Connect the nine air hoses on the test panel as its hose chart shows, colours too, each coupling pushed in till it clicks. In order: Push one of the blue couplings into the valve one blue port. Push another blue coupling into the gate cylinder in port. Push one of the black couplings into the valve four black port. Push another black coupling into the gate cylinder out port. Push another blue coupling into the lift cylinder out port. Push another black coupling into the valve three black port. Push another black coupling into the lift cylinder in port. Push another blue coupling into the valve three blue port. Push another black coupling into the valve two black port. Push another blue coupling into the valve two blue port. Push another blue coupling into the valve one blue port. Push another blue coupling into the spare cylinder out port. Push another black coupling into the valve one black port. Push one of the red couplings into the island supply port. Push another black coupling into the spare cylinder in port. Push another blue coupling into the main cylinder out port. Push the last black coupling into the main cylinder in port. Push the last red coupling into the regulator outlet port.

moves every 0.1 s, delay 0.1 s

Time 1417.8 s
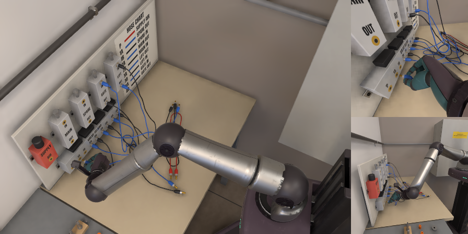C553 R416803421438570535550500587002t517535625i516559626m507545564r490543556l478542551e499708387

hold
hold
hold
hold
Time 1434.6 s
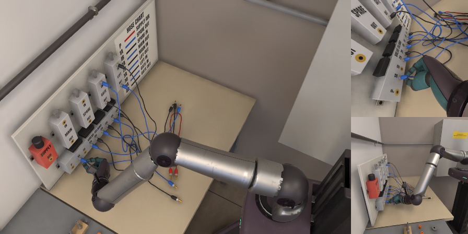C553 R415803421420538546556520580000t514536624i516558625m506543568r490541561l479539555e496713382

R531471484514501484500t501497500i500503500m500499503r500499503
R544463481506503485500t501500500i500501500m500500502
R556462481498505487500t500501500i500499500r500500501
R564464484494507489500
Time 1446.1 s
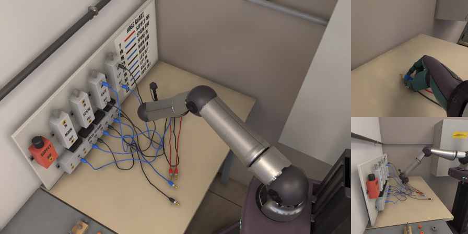C553 R499812503496573569600500505002t516534624i516559625m506544568r490542560l478540555e523714427

Rm500500501
Ri500498500
Rm500500501
Rt499503499r500500501
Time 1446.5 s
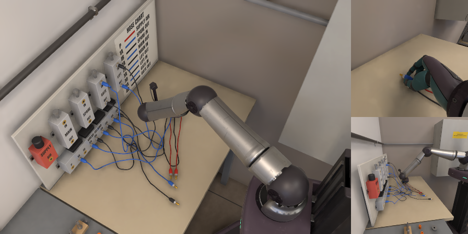C553 R499812503496573569600500505003t516534624i516559625m506544569r490541561l479540555e523714427

Rt499502500
hold
hold
hold
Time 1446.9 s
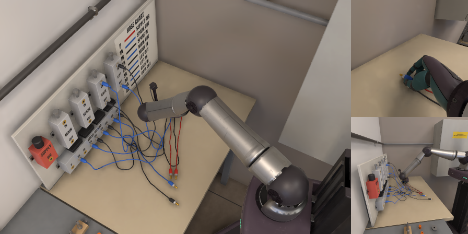C553 R499812503496573568600500505003t516534625i516560626m506544569r491541562l479540556e523714427

hold
hold
hold
hold
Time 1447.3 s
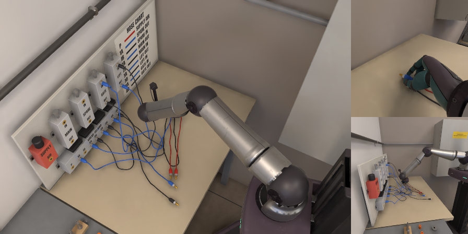C553 R499812503496573568600500505003t516534625i516560626m506544569r491541562l479540556e523714427

hold
hold
hold
hold
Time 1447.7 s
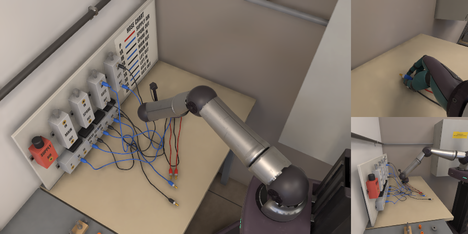C553 R499812503496573568600500505003t516534625i516560626m506544569r491541562l479540556e523715427

hold
hold
hold
hold
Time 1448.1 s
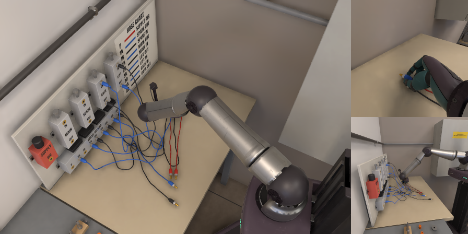C553 R499812503496573568600500505003t516534625i516560626m506544569r491541562l479540556e523715427

hold
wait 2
R504490495500499500500t498507498i501493498l500499501
R508479489500498500500t499513496i502488496m500500499r499501499l500500499
R514464477500495500500t500514495i502487495m500500497r499500497l500500498
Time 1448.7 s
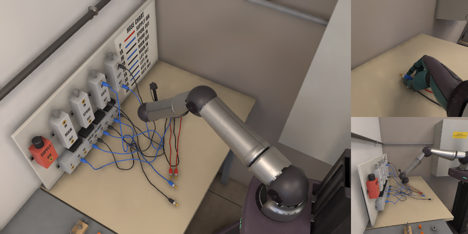C553 R499812503496573568600500506003t516534625i516559626m506544569r491541562l479540556e523714427

R519454465500492500500t501508497i501492497
R521449453500489500500t501507498i501493498m500500497r500501497l500501498
R520450445500487500500t502509497i502491497m500500497r500501497l500501498
R516453440500485500500t502511497i502490496l500501498
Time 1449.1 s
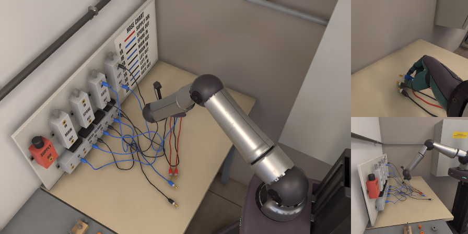C553 R503800495491573568599500513002t514535624i516559625m507544566r490541559l479540554e526696423

R511456437500484500500t502512497i502488496m500501498r500501498l500501498
R505459434500482500500t502514496i502487495m500501498
R499461433501481500500t502515495i502486495r500501499
R492465433501481500500i502485494
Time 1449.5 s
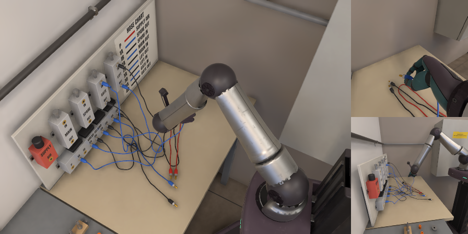C553 R507786476480573566596501529002t515535624i516559625m507545564r490542556l478542551e531675412

R485468433501481500500
R477472435501480500500
R470474437501480500500
R462477441501480501500t502512496i502488496
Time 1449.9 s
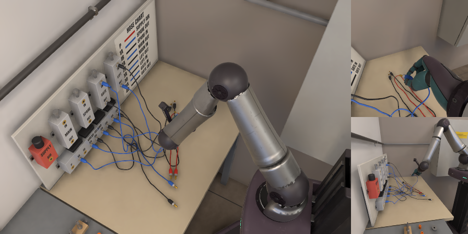C553 R503776455466572561588500548002t515535624i516559625m507545563r490543556l478542551e535663400

R456480445501481501500t502507498i501492498
R449483450501482501500t502506498i501494498
R443486455500483500500m500500501
R438488461500483500500r500500501l501499501
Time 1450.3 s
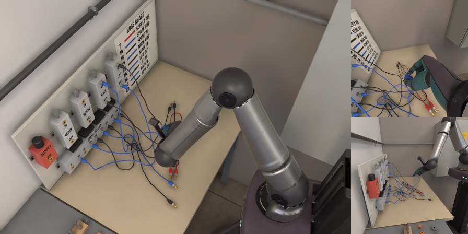C553 R489769437454571553576500565003t515535624i516559625m507545563r490543556l478542551e535658391

R434490467500484500500
R431493474500485500500
R428495482499486500500
R427498494499487499500t501507498i501493498
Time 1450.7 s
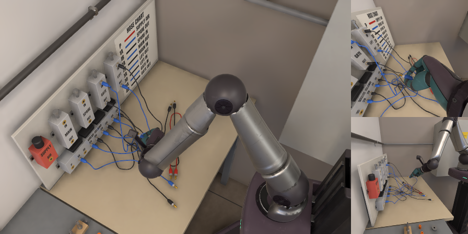C553 R469766426446571545563500577003t516535624i516559625m507545564r490543557l479541552e531660387

R428501506499488499500t501506498
R432504522498490498500t501508498i501492498r500500499
R438508535498491498500t501509497i501490497l500501499
R449510545498493497500t502511497i502489496m500500499
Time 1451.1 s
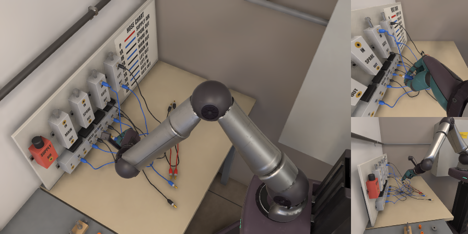C553 R446766425442573537553500585003t516535624i516559625m507545564r490543557l479541552e523667389

R460512549499494497500t502513496i502487495
R471510544499496498500t502514496i502486495
R481508535t502515495r500501499
R490504523
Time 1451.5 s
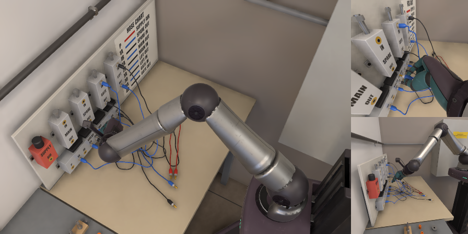C553 R431770438442575531547500588002t516535624i516558625m507545563r490542556l478542551e517676395

R496502512
Rt502510497i502490496
Rt501505499i501494498
Rm500500501r500500501
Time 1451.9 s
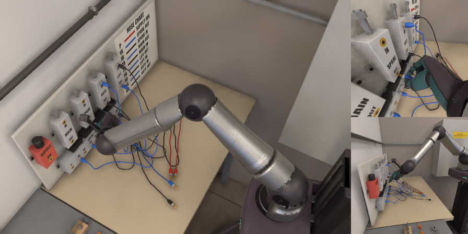C553 R428771443442576531547500589002t516535624i516559625m507545563r490543556l478542551e516679397

Rl500499501
Rt501507498
hold
hold
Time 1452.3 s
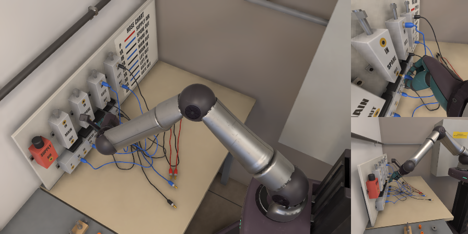C553 R428771443442575531547500589003t516534624i516559625m507545563r490543557l478541552e516679397

R502500501
hold
hold
hold
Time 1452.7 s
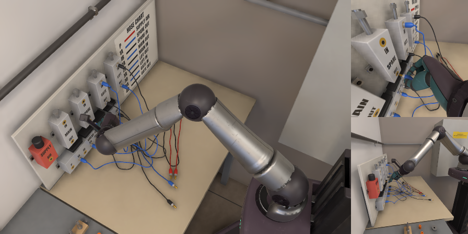C553 R429771443442575531547500589003t516535624i516559625m507545563r490543557l478541552e516679397

hold
hold
hold
hold
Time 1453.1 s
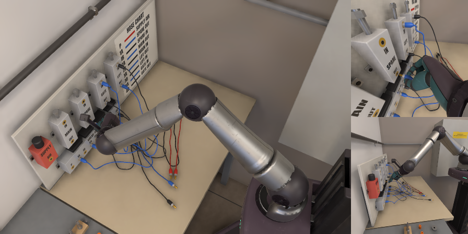C553 R429772444442576531547500589003t516535624i516559625m507545563r490543557l478541552e516679398

hold
hold
hold
hold
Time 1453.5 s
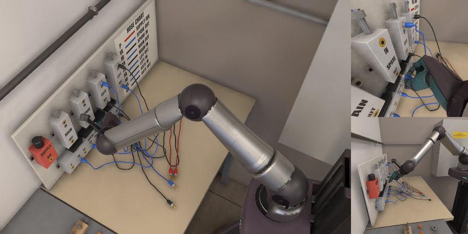C553 R429772444442576531547500589003t516535624i516559625m507545563r490543557l478541552e516679398

hold
hold
hold
hold
